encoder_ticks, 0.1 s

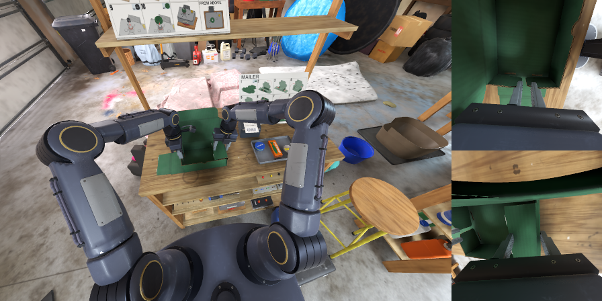R joints 1 47 15 83 -22 54 24, 542 -90 949, 1 24 -97, -1 -97 -24, 56. L joints 0 51 20 77 -37 68 -57, 541 116 948, -7 0 -100, -100 1 7, 17. Torso joints 553. Base. Head -12 52. Camera 47 -15 1561, 61 -12 -79, -20 -98 0
2057,2580,2222,2996,1803,2657,2321,56,2050,2628,2277,2929,1629,2825,1399,17,553,0,0,2048,1917,2636

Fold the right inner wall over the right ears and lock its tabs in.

2023,2592,2196,2988,1779,2667,2351,53,2052,2634,2275,2931,1628,2818,1398,18,553,0,0,2048,1917,2636
